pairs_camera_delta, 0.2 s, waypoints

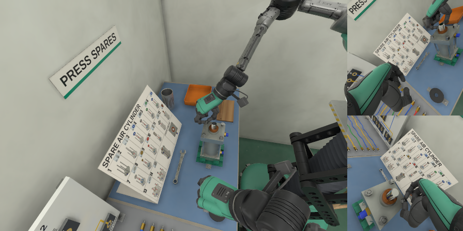R 135 29 694, 11 67 73, -98 21 -5, 1, tips 16 35 106, 19 58 108, 7 43 64, -10 41 57, -22 41 51. L 112 227 449, 9 66 75, 76 44 -48, 8, tips 18 -31 107, 18 -63 108, 6 -44 74, -10 -40 66, -22 -39 59. Base. Camera 729, -10 -67 -74

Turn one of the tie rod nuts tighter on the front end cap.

R: position x=+0 y=+0 z=+2 rotation rx=+0.1 ry=+0.4 rz=+0.0 grip=-1 thumb thumb_x=+1 thumb_y=+3 thumb_z=-1 index index_x=+0 index_y=-4 index_z=-1 middle middle_x=+0 middle_y=+1 middle_z=+0 ring ring_x=+0 ring_y=+1 ring_z=+0 little little_x=+1 little_y=+0 little_z=+0 | L: position x=+0 y=+0 z=+0 grip=+1 thumb thumb_x=+1 thumb_y=+1 thumb_z=+0 index index_x=+0 index_y=-1 index_z=+0 middle middle_x=+0 middle_y=+0 middle_z=+0 ring ring_x=+0 ring_y=+0 ring_z=+0 little little_x=+0 little_y=+0 little_z=+0 | base forward=+0 left=+0 turn_left=+0.0
